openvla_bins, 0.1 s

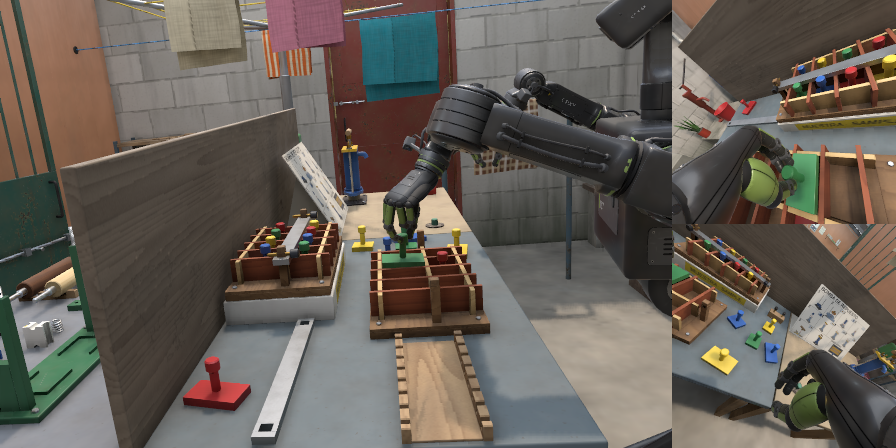R 407 -165 1450, 9 97 23, -96 3 27, 15, tips 15 32 124, 24 62 126, 6 62 126, -10 40 66, -22 39 60. L 138 22 1136, 5 95 31, 86 -20 47, 14, tips 14 -30 125, 24 -59 126, 6 -59 125, -10 -43 56, -22 -42 51. Base. Camera 436, -9 -97 -24

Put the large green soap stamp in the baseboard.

128 128 128 128 128 128 40 128 128 128 128 128 128 128 128 128 128 128 128 128 128 128 127 132 130 123 129 125 1 128 128 128 128 128 128 128 128 128 128 128 128 128 128 128 128 128 128
